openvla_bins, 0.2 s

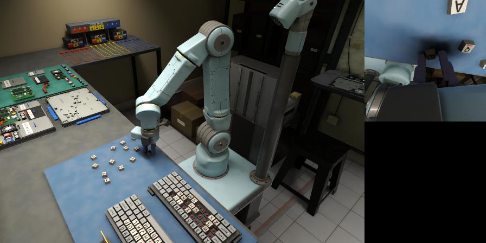R -119 115 955, 0 83 56, -91 -23 35, 24. Camera 1508, 1 -83 -56

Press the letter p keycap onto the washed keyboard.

128 128 128 128 128 128 43
